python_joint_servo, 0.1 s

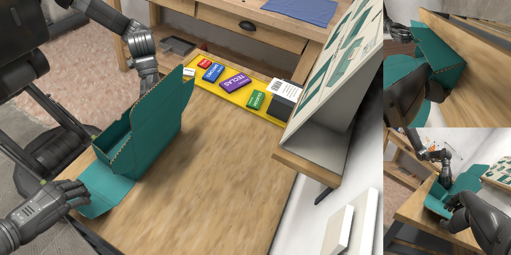R joints 74 45 -59 58 133 -81 -82, 568 -240 51, 2 47 -88, 6 88 47, 30, tips 15 25 124, 21 69 125, 4 69 125, -12 69 122, -27 72 109. L joints 56 27 -42 101 46 -74 -61, 594 103 28, 69 20 -69, -2 97 26, 5, tips 11 -39 122, 21 -59 124, 5 -58 124, -12 -57 120, -28 -58 108. Torso joints 218. Base. Camera 888 -318 611, -28 57 -77, 86 51 7
right.servo_j([1.283, 0.790, -1.035, 1.005, 2.325, -1.418, -1.436])
right.gripper.move(0.030)
right.move_thumb(0.015, 0.025, 0.124)
right.move_index(0.021, 0.069, 0.125)
right.move_middle(0.004, 0.069, 0.125)
right.move_ring(-0.012, 0.069, 0.122)
right.move_little(-0.027, 0.072, 0.109)
left.servo_j([0.971, 0.473, -0.733, 1.761, 0.807, -1.286, -1.063])
left.gripper.move(0.005)
left.move_thumb(0.011, -0.039, 0.122)
left.move_index(0.021, -0.059, 0.124)
left.move_middle(0.005, -0.058, 0.124)
left.move_ring(-0.012, -0.057, 0.120)
left.move_little(-0.028, -0.058, 0.108)
torso.move(0.218)
base.move(0.000, 0.000, 0.000)

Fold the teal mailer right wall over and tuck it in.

right.servo_j([1.284, 0.786, -1.034, 1.034, 2.316, -1.394, -1.411])
right.gripper.move(0.029)
right.move_thumb(0.015, 0.024, 0.124)
right.move_middle(0.004, 0.070, 0.125)
right.move_ring(-0.012, 0.070, 0.122)
left.servo_j([0.965, 0.469, -0.750, 1.743, 0.793, -1.295, -1.060])
left.gripper.move(0.000)
left.move_thumb(0.019, -0.065, 0.110)
left.move_index(0.020, -0.044, 0.119)
left.move_middle(0.005, -0.051, 0.121)
left.move_little(-0.028, -0.059, 0.108)
base.move(0.000, 0.000, -0.001)
